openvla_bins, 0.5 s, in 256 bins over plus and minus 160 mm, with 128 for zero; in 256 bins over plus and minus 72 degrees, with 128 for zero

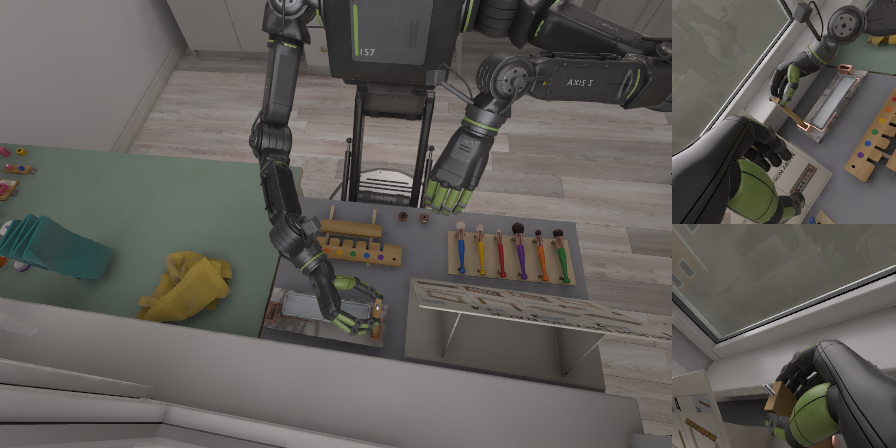R 74 163 678, 94 31 16, -21 86 -47, 30, tips 15 24 124, 21 69 125, 4 70 125, -12 66 122, -27 67 109. L 201 -60 681, 8 49 87, 57 -74 36, 38, tips 15 -20 125, 21 -73 125, 4 -73 126, -12 -74 122, -27 -76 109. Base. Camera 871, -8 -49 -87

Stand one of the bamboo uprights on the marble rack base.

129 133 136 128 128 128 41 127 128 129 128 128 128 128 128 128 127 127 128 128 128 128 128 128 128 128 128 128 100 128 128 128 128 128 128 128 128 128 128 128 128 128 128 128 128 128 128
